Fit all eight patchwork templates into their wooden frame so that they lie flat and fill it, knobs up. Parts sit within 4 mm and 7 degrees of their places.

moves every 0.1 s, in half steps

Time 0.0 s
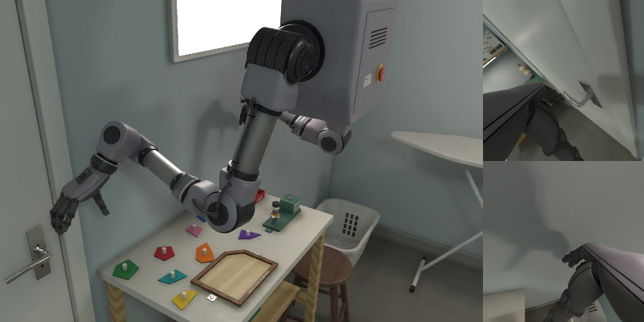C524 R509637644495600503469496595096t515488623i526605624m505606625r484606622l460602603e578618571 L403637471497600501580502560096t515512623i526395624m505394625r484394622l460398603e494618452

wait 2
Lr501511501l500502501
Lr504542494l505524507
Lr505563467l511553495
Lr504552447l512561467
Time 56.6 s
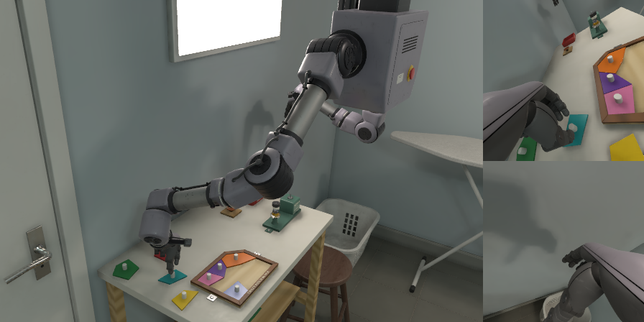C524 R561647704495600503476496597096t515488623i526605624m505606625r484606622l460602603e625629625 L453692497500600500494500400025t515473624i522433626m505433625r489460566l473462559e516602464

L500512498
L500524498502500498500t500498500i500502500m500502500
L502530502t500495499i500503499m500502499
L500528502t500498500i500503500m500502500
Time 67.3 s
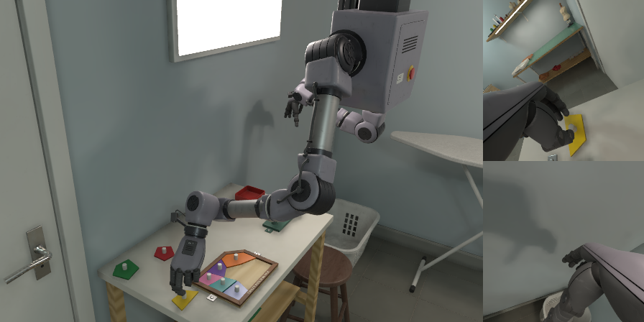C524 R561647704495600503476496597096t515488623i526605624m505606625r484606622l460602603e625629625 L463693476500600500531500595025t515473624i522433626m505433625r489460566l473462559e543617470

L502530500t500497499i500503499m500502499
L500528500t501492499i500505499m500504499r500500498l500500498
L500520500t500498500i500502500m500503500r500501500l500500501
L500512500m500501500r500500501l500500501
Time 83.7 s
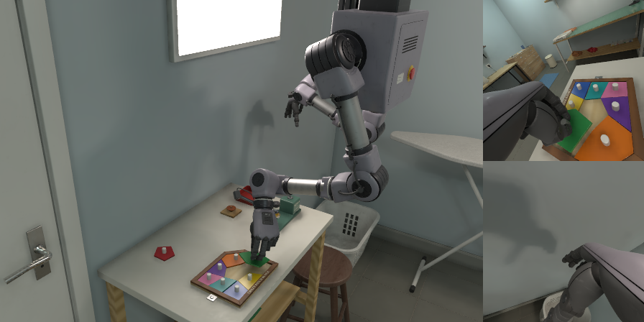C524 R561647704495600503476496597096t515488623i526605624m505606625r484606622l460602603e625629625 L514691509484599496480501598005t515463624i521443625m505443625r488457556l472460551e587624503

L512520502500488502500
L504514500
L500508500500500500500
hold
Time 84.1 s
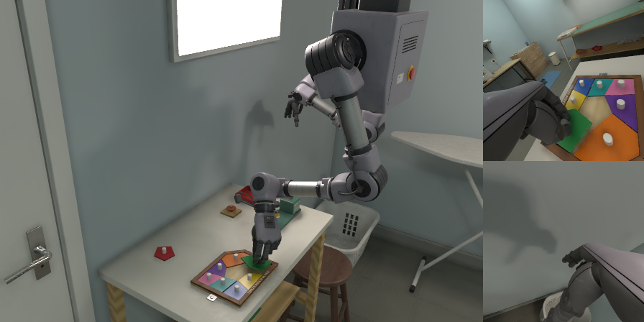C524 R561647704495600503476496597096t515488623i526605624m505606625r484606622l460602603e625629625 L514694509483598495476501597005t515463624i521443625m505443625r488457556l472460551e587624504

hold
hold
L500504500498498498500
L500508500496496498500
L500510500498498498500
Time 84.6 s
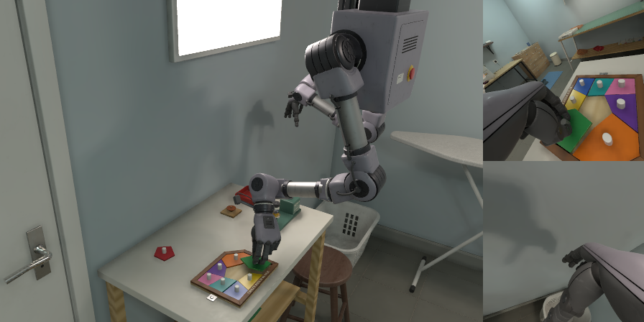C524 R561647704495600503476496597096t515488623i526605624m505606625r484606622l460602603e625629625 L514695509484599494475502597005t515463624i521443625m505443625r488457556l472460551e586625505

L502510498
L504506500
L506502502
L504504502502500492500t502490497l500499500
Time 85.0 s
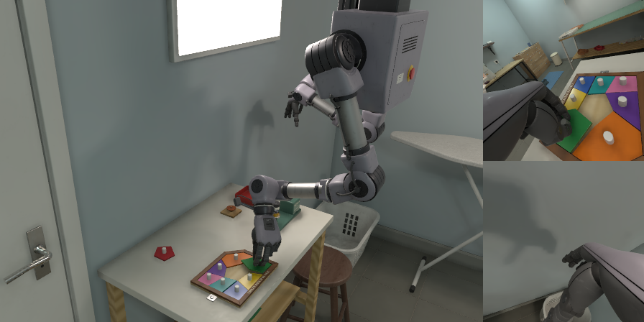C524 R561647704495600503476496597096t515488623i526605624m505606625r484606622l460602603e625629625 L515696509485599494475502597005t515463624i521443625m505443625r488457556l472460551e586625505

L498506498502500486500
L494508498504500482500
L494510500504500482500t501493498i500505498m500504498
Lt500498499i500502499m500501499
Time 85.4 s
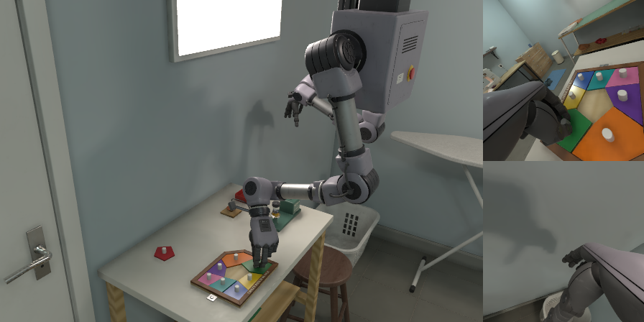C524 R561647704495600503476496597096t515488623i526605624m505606625r484606622l460602603e625629625 L515698509497600496475503597005t515463624i521443625m505444625r488457556l472459551e581627504

Lt500501500i500499500m500499500
hold
Lt500501500i500499500m500499500
Lt500501500i500499500m500499500
Lt500503500i500497500m500497500
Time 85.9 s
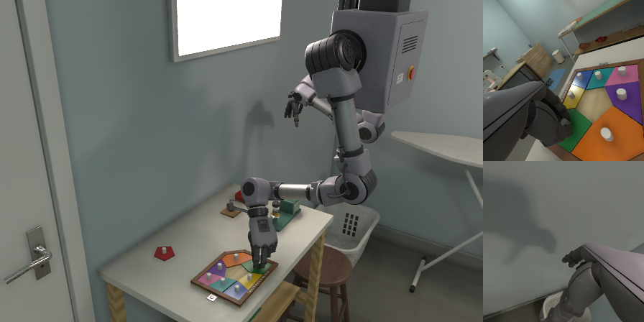C524 R561647704495600503476496597096t515488623i526605624m505606625r484606622l460602603e625629625 L515698509498600496475503597009t515465624i522441625m505442625r488457556l472459551e580627504

Lt500507500i501493500m500493500r500501503l500501502
Lt500508500i500495500r500501505l500501504
Lt500508500m500496500r500501505l500501504
Lt499506501r500501505l500501505
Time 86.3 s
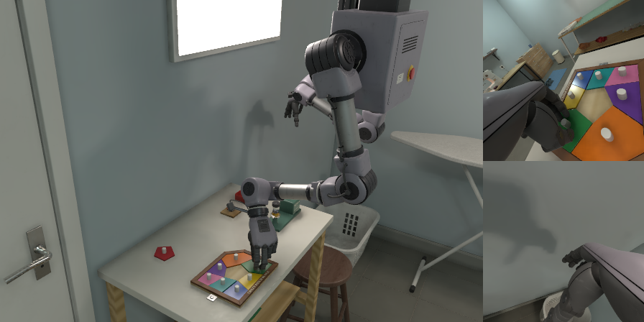C524 R561647704495600503476496597096t515488623i526605624m505606625r484606622l460602603e625629625 L515698509498600496476503597022t515473624i522435625m505435625r488458561l472461555e580627504

Lr500501504
Lr500502504l500501503
Ll500501502
Lt500501500
L500500500t500503500i500498500m500498500r500500501
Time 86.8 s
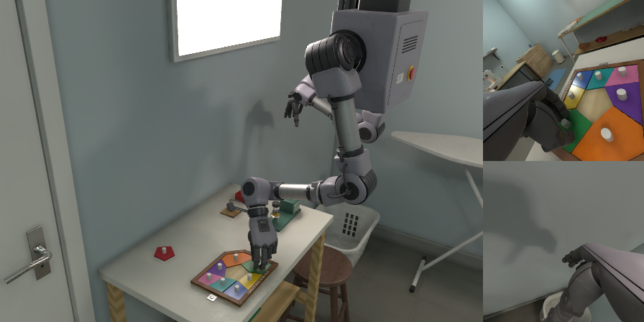C524 R561647704495600503476496597096t515488623i526605624m505606625r484606622l460602603e625629625 L515698509498600497475503597024t515474624i522435625m505435625r489460566l473462559e580627504

L500494500
L500484500
L494468502500504498500t500498500i500499500
L484458504500510498500t500497500
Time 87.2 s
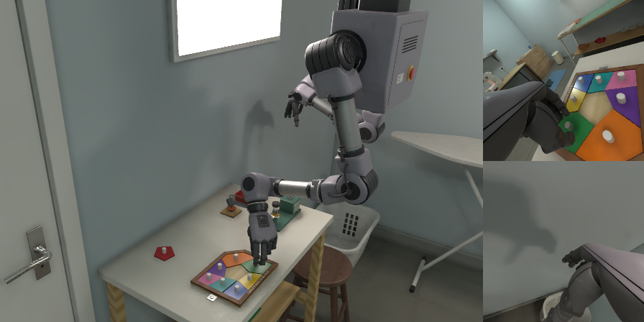C524 R561647704495600503476496597096t515488623i526605624m505606625r484606622l460602603e625629625 L514693510498600497478503597027t515476624i522433625m505434625r489460566l473462559e581627503

L460468509500516500500t500497500
L436484515500524500500
L416494519500528500500
L406498520502528500500
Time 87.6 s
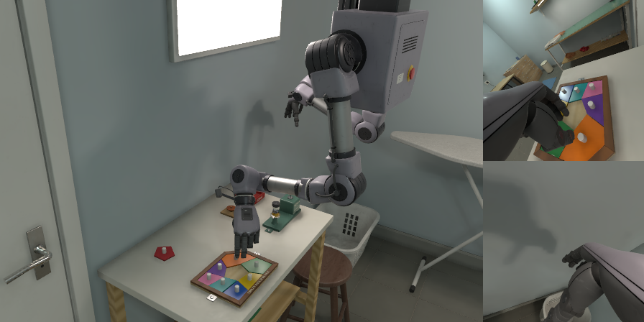C524 R561647704495600503476496597096t515488623i526605624m505606625r484606622l460602603e625629625 L499690513498600497496503600025t515474624i522433625m505433625r489460566l473462559e573629504

L404498522502528498500
L406498522500526498500
L406500522500526500500
L406500522502528500500
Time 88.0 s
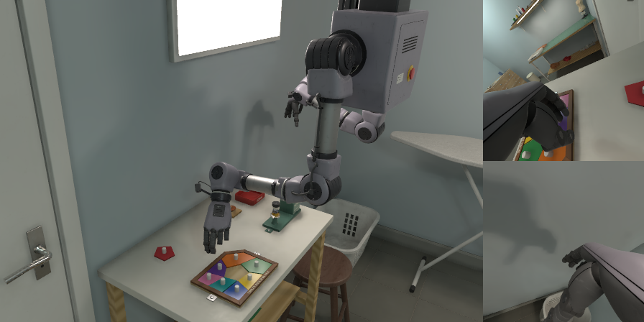C524 R561647704495600503476496597096t515488623i526605624m505606625r484606622l460602603e625629625 L478690518499600498517502599025t515474624i522433625m505433625r489460566l473462559e557631508

L404500522502528500500
L406498522500528500500
L406500522500528500500
L406500522502528500500
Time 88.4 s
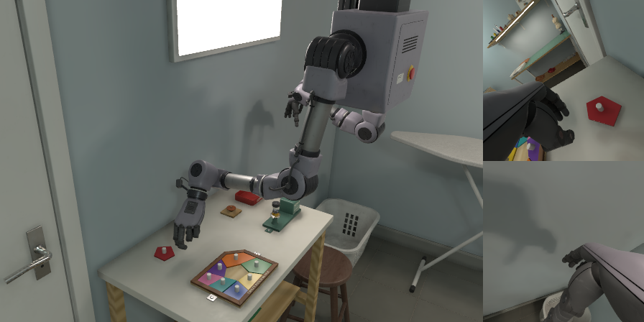C524 R561647704495600503476496597096t515488623i526605624m505606625r484606622l460602603e625629625 L456690523500600499537501593025t515474624i522433625m505433625r489460566l473462559e541630512

L412506521502528500500
L422512517500526500500
L448514513500520500500
L472512508500514500500
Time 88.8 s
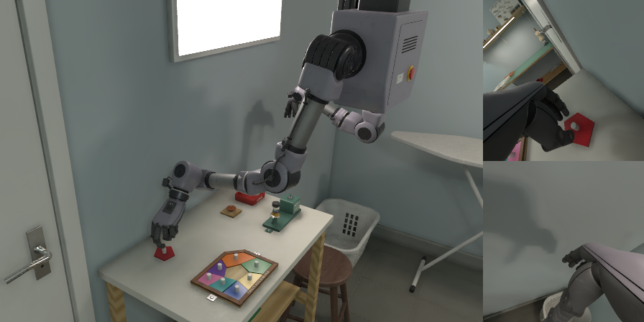C524 R561647704495600503476496597096t515488623i526605624m505606625r484606622l460602603e625629625 L442692527501600499553500585025t515474624i522433625m505433625r489460566l473462559e530627517

L492508502500508500500
hold
hold
L500510498502500502500
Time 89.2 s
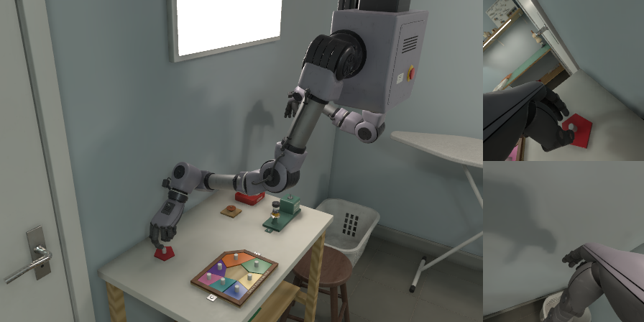C524 R561647704495600503476496597096t515488623i526605624m505606625r484606622l460602603e625629625 L441693527501600499555500584025t515474624i522433625m505433625r489460566l473462559e529627517

L500522498t500498500i500502500m500501500
L500528498502500502500t500497500
L500528500t501493498i500504499m500503499r500500498l500500499
L500520500t500498500i500503500m500502500r500499500l500500501
